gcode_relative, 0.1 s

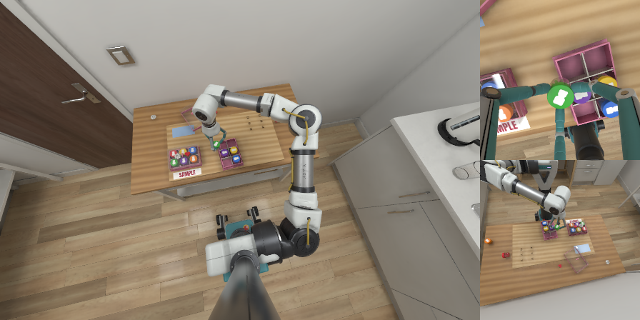R 560 31 114, 0 0 -100, -70 -71 0, 36, tips 0 -23 198, 21 13 199, -21 12 199. Base. Camera 147 -16 897, 35 -7 -93, -21 -98 0

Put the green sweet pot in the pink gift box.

G91 G1 X2.9 Y-5.1 Z0.1 A0.1 B0.0 C-7.0 S20.9
